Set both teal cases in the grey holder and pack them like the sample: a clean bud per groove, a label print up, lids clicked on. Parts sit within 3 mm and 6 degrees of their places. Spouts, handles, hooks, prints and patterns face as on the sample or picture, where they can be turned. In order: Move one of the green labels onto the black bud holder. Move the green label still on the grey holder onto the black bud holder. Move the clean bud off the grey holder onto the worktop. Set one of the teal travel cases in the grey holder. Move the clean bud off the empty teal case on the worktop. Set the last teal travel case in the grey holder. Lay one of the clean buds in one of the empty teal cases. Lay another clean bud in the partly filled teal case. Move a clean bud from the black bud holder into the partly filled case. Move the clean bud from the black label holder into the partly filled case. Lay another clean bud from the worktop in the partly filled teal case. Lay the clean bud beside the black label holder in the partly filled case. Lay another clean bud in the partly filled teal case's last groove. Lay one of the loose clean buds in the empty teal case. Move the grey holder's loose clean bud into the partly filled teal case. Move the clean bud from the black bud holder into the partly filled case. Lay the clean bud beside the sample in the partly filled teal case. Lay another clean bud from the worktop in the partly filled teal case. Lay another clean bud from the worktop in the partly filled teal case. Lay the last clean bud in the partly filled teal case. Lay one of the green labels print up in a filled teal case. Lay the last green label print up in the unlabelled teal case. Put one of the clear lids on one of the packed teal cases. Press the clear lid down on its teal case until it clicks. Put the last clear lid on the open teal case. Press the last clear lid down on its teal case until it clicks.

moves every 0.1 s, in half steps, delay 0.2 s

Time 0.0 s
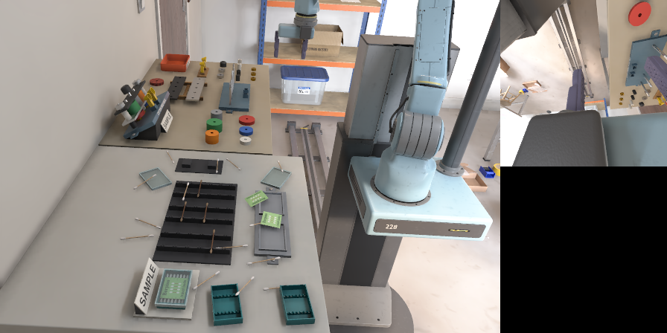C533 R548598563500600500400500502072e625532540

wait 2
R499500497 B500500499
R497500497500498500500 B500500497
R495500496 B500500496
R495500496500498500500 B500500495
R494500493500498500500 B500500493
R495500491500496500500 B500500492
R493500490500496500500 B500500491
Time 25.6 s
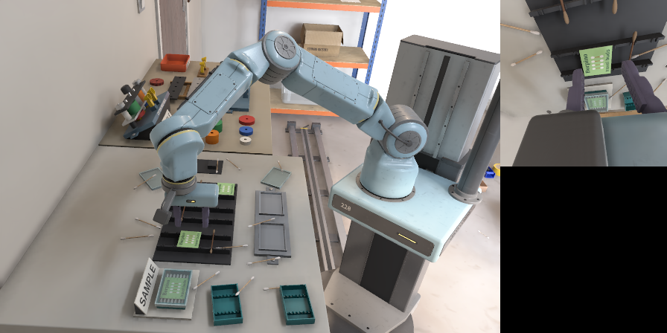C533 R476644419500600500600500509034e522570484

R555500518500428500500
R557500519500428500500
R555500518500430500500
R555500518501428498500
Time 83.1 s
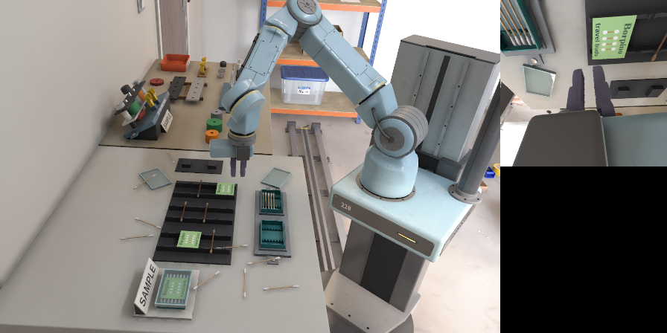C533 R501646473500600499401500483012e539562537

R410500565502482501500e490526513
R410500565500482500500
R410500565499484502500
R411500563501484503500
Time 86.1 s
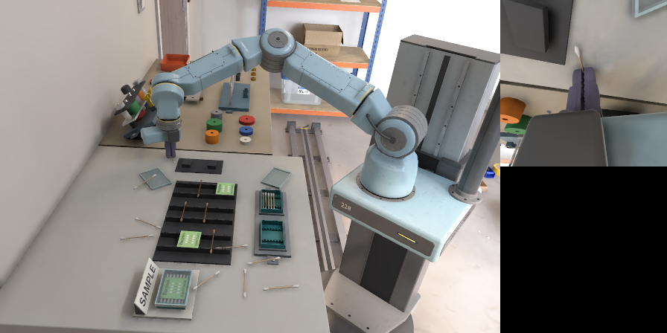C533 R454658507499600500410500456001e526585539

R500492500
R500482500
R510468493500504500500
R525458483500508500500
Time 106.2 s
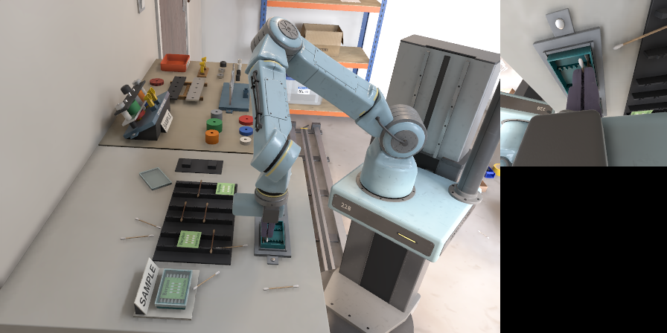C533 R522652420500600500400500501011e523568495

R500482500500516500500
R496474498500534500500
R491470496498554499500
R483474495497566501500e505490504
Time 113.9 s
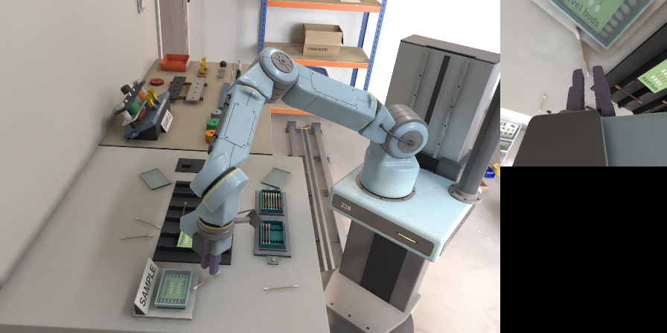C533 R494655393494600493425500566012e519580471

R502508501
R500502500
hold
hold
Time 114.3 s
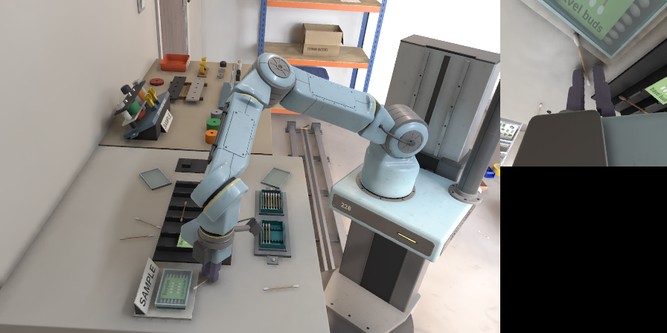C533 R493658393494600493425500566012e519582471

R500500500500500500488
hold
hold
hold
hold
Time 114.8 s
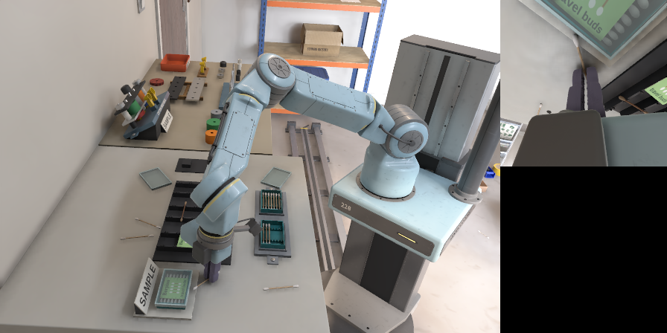C533 R493658393494600493425500566002e519582471

hold
R500498500
R502488501
R504476502500498500500
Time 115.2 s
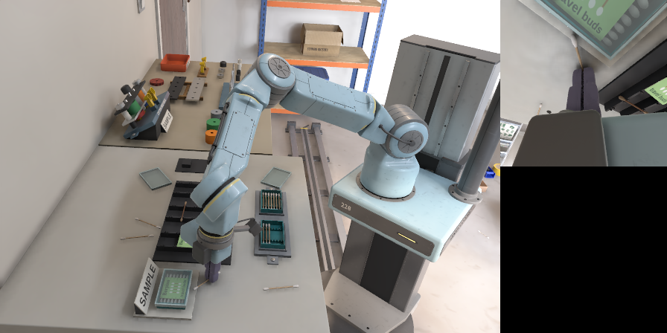C533 R493657393494600493425500566001e519582471

R509462509501488498500
R518456519503478499500
R535464540503472499500
R550478555503468497500
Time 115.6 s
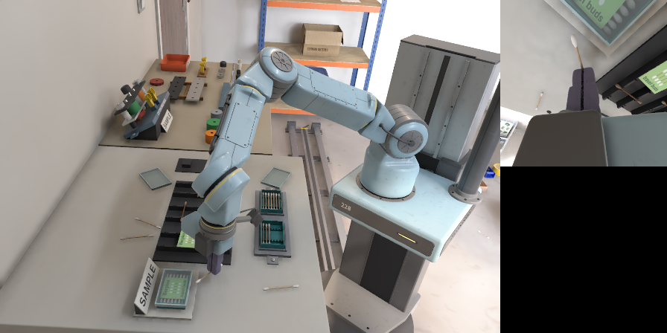C533 R496650395495600494420500559001e520577474

R557490565503466497500
R559498564505466498500e506476560
R559502564505466498500
R557502563505466498500
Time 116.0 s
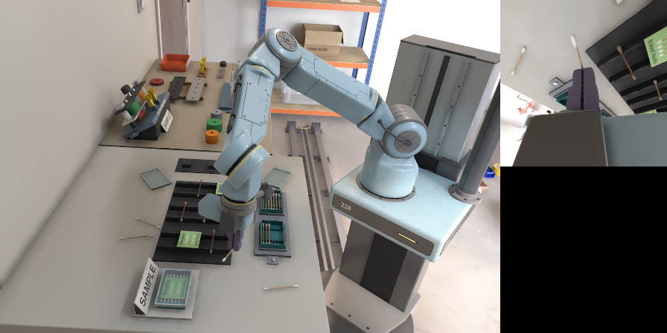C533 R508647408498600495407500537001e522570486

R557500563505466498500
R555502559505468498500
R548512550503472499500
R534520537503478499500
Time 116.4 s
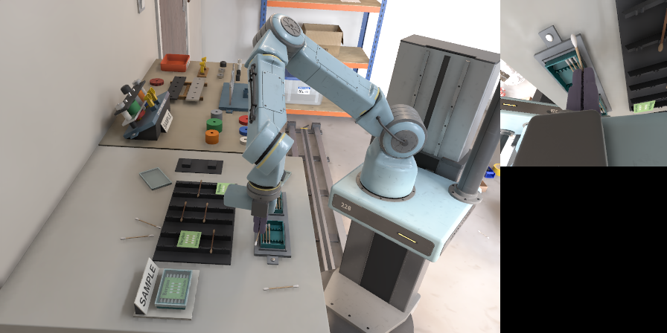C533 R520647421500600499401500513001e525565497

R517522521503486499500
R504520506
R501514498500498500500
hold
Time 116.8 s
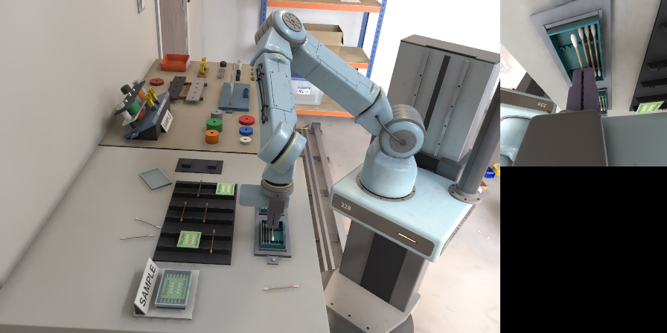C533 R525652427500600500400500502001e525565500

R500500500
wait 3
R499502502
R499506502
R500508500
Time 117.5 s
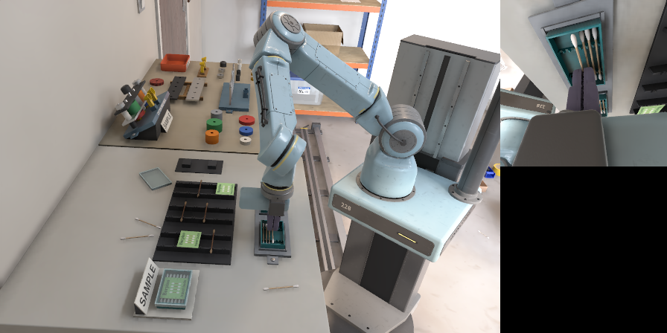C533 R525652426500600500400500501001e525566500

hold
hold
hold
R500500500500500500510
R500500500500500500504
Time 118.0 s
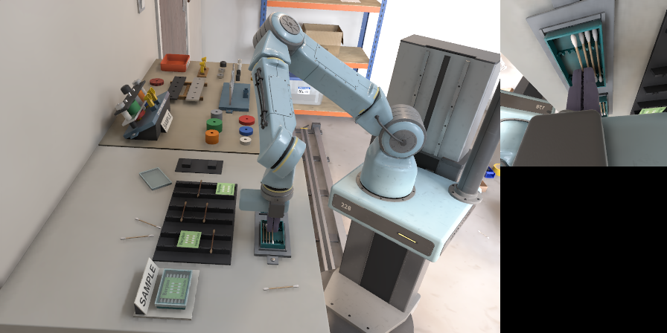C533 R525653426500600500400500501001e524566500

hold
hold
R500494500500504500500
R500482500500510500500
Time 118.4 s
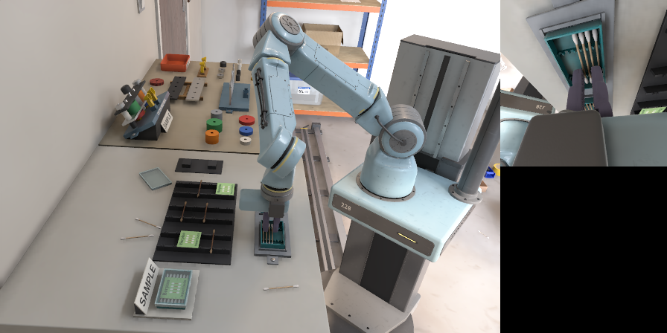C533 R525653426500600500400500501010e524566500

R501474487500524500500
R505470465500544500500
R505476445500560500500
R505486434500568500500
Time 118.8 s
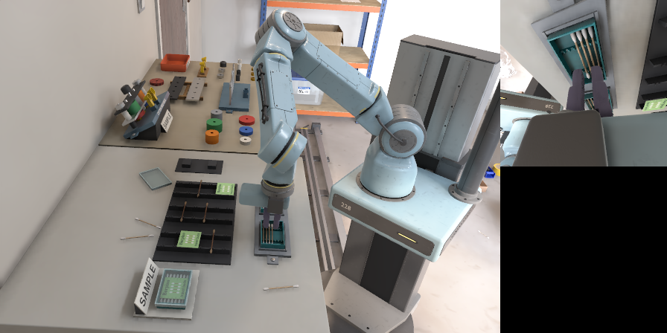C533 R525648423500600500402500520010e526563497

R507496431500568500500e495510437
R508500429500568500500
R508500429500568500500
R506500428498568499500
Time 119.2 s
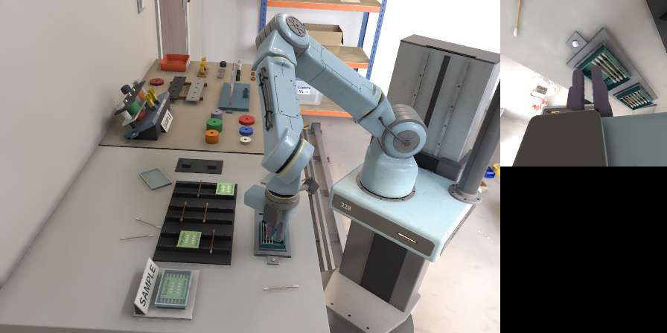C533 R527647408500600500425500566010e526564484

R506500433498566499500
R505500439500562500500
R505500450500550500500
R503500464500534500500
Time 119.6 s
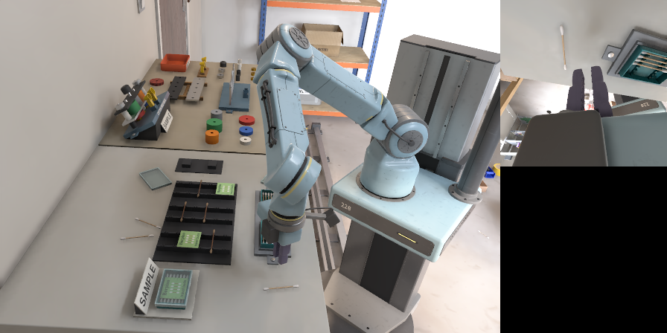C533 R528647394500600500466500594010e527567470

R502500481500520500500
R501498492
R500500500500502500500
hold
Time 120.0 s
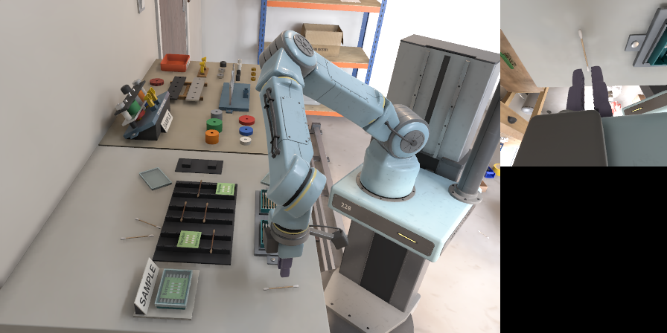C533 R528647388500600500483500598010e528568465

R500500500
R500510500
R500530500
R500544500
R500548500498500499500
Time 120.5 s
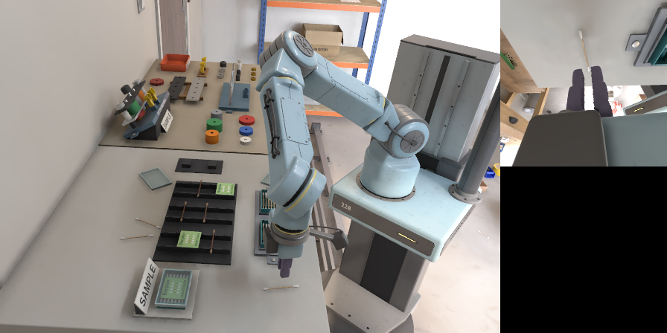C533 R528648388500600500483500599010e527569464

R500538500
R498524499
R500514500
hold
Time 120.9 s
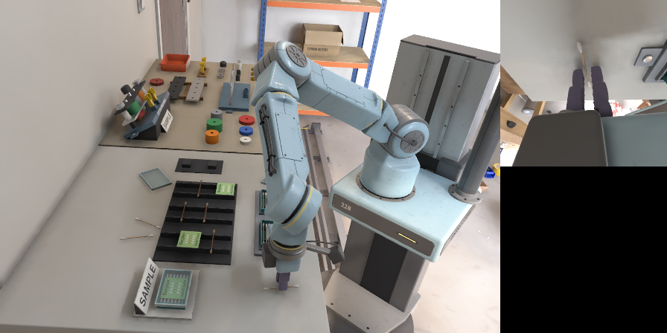C533 R528657388501600500483500599010e525574463

hold
R500502500500500500490
hold
hold
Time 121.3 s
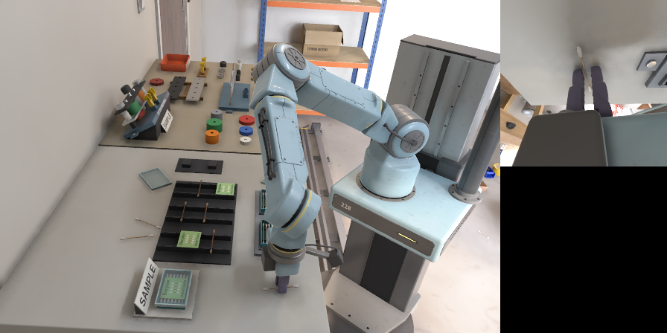C533 R528658388501600500483500599010e525574463

hold
hold
hold
R500496500500496500500
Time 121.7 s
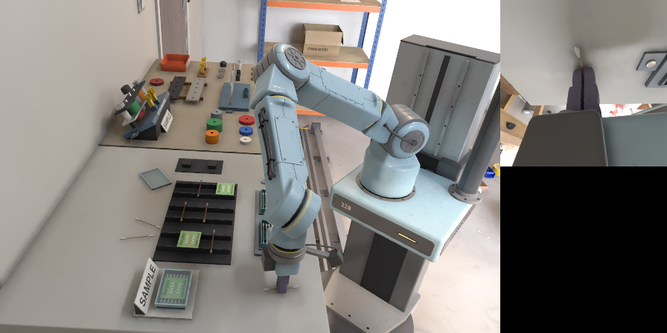C533 R528658388501600500483500599001e525574463

R500482500500490500500
R500466509500476500500
R499456528500454500500
R497458547500436500500
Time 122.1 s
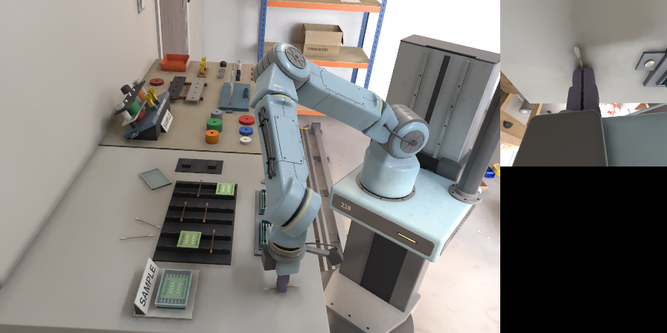C533 R528656389501600500477500597001e525572464

R497470560502430501500
R498486569502430501500
R496494573500430500500
R495498575500430500500
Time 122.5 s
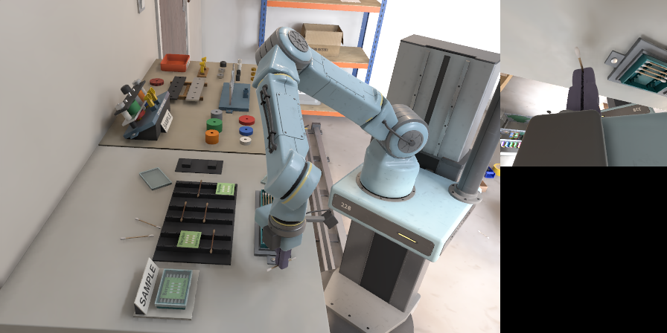C533 R528648399500600500435500576001e526566477

R496500573500428500500
R497504571500430500500
R497512562500436500500e496504559
R498518545500452500500e493512541
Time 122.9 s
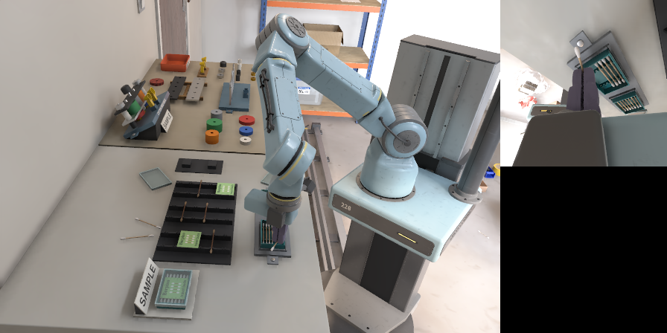C533 R527647416500600500405500532001e526563492

R499524522500472500500
R499520506
R500508500500498500500
hold
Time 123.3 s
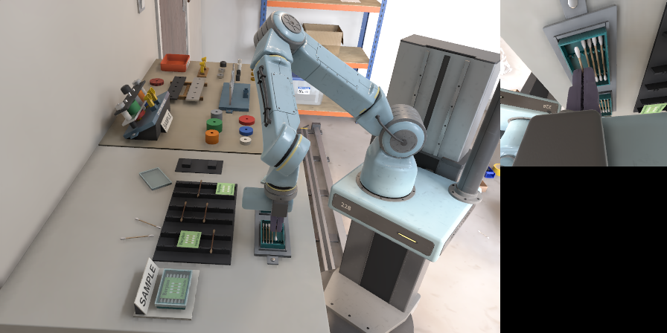C533 R527652424500600499400500502001e524566498

R501500498
hold
R500504500
R500510500
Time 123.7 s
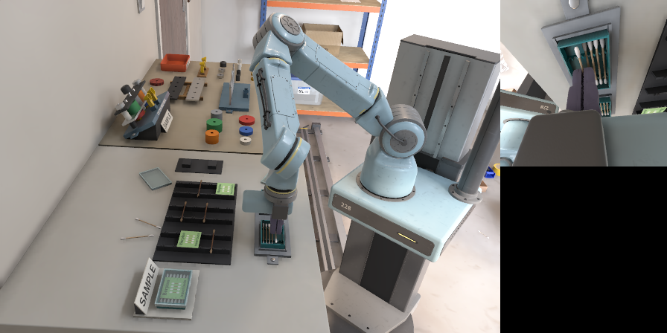C533 R527652423500600499400500502001e524566497

R500510500
R500506500502498501500
hold
R500500500500500500500
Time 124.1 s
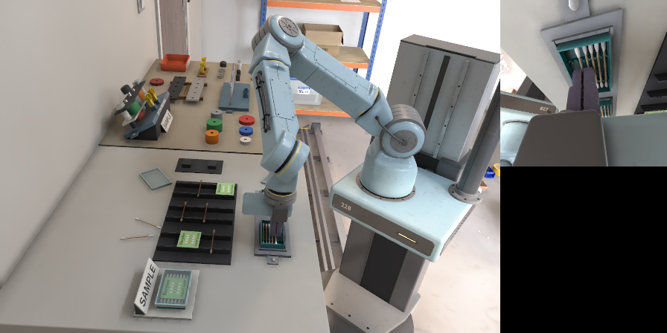C533 R527654424500600500400500501001e524567497

hold
hold
R500500500500500500510
R497500501500500500506
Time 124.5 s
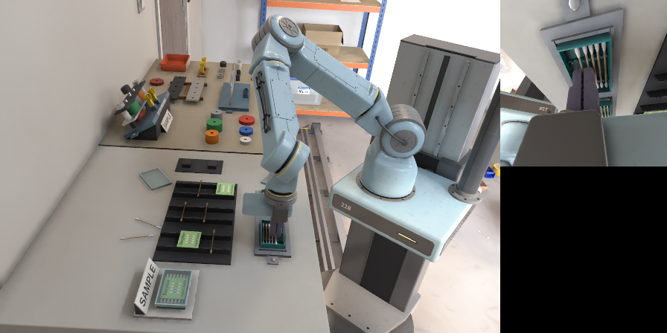C533 R527654423500600500400500501001e524567497

hold
R500500500
R500492500
R500480500500496500500
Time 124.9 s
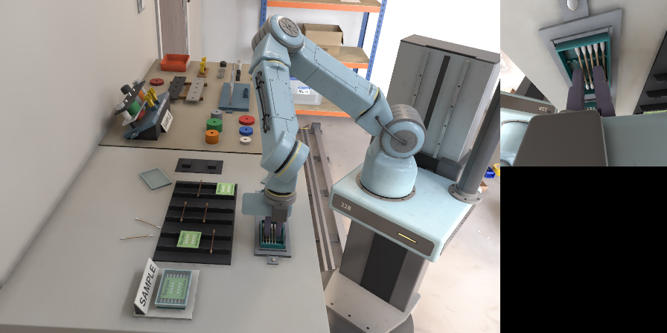C533 R527654424500600500400500501012e524567497

R486472502500488500500
R461468504500476500500
R438474507500468500500
R423486510500464500500
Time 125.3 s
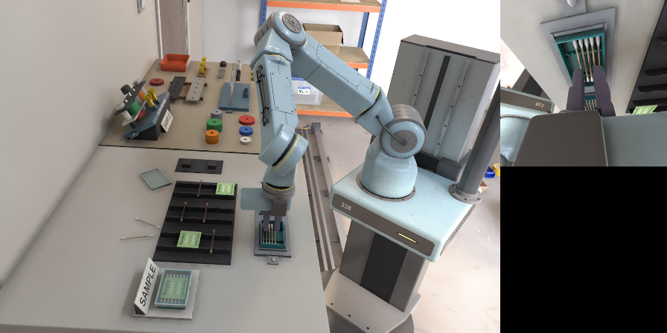C533 R523648424500600500400500491012e525564499

R414496512500464500500
R414500512500462500500
R414500512500462500500
R415498510500462500500
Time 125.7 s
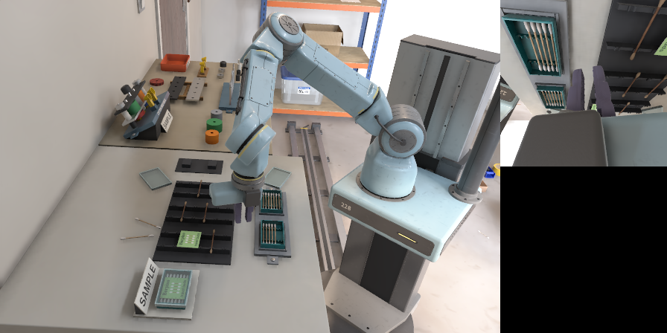C533 R505647427500600500406500465012e523568501

R415500510500462500500
R416500511501462503500
R416500513501464503500
R414500512500462500500
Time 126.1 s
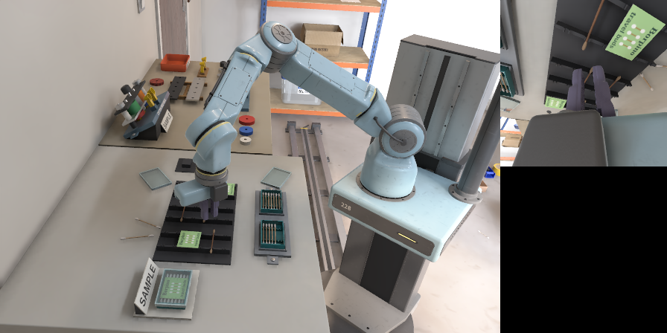C533 R486647429500600500420500440012e520573500

R415500510500462500500
R416500511500462500500
R422498509500464500500
R428500510499468502500
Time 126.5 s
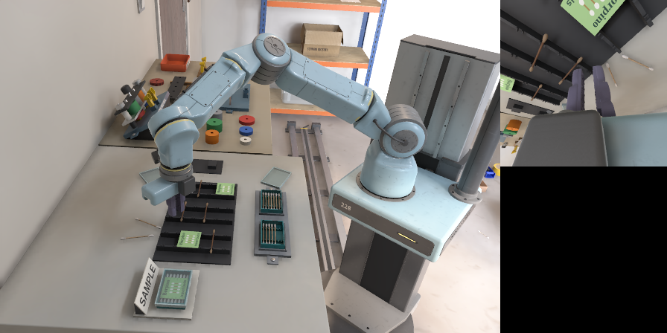C533 R467646432501600500440501420012e517579494

R444500508499476502500
R462500507500482500500
R479500502502490501500
hold
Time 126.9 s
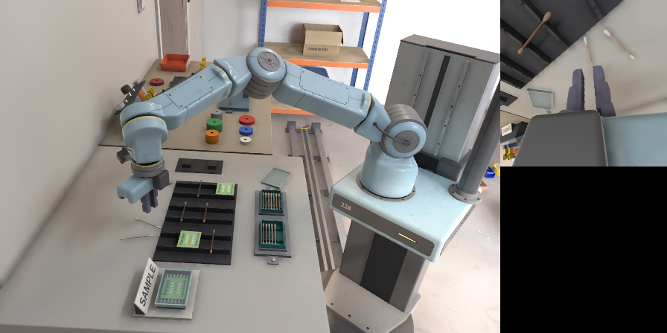C533 R455646434501600500456500410012e515585488

hold
R499500502
hold
R498512499
R498532499
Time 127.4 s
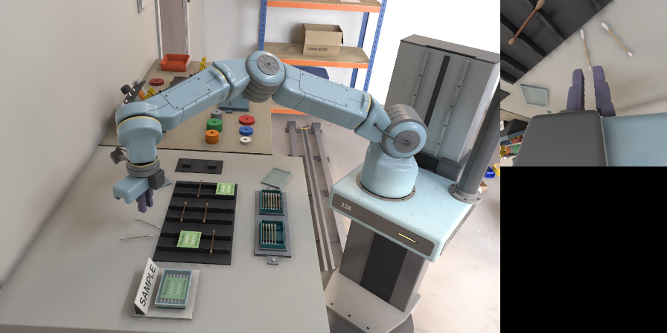C533 R454646434500600501458501409012e515586487

R498544499499500502500
R498546499
R498538499
R500526500
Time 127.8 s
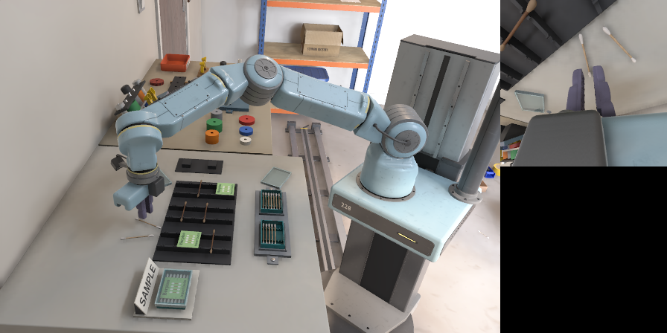C533 R453653434499600500458500409012e513590488

R502512501
R500504500
hold
hold
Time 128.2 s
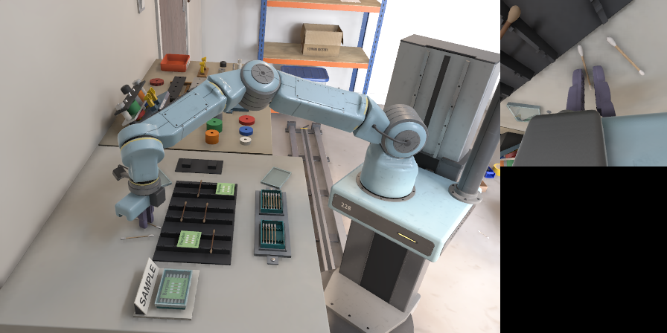C533 R453658434499600500458500409012e512592488

hold
R500500500500500500488
hold
hold
hold
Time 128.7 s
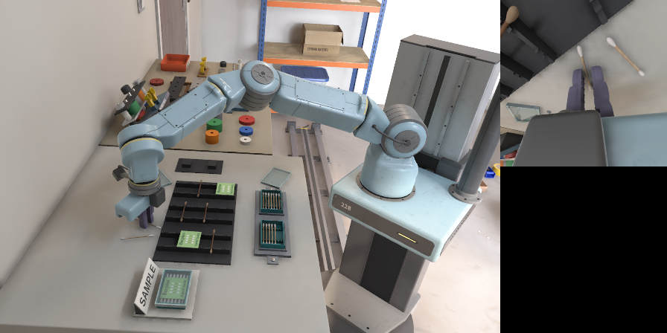C533 R453658433499600500458500409002e512592488

hold
hold
R500492500
R500480500500504500500
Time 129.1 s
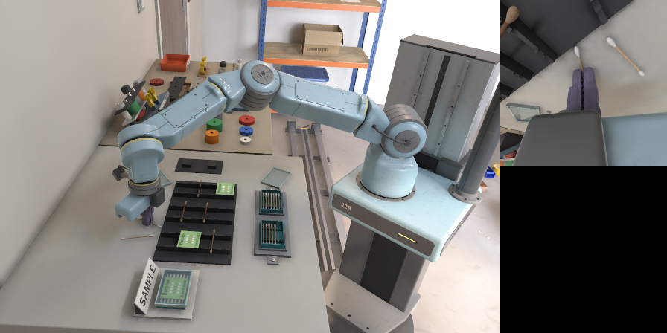C533 R453658433499600500458500409001e512592488

R513466499500512500500
R537456497500524500500
R561456492500532500500
R579468489500536500500
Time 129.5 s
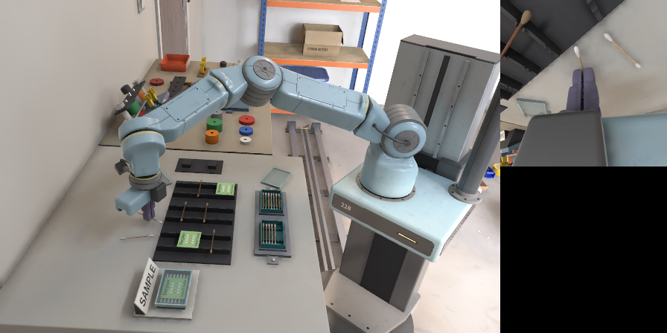C533 R457652433499600500449500414001e514586490

R590484490499538497500
R594494489499538497500
R595498488500540500500
R593500487500538500500
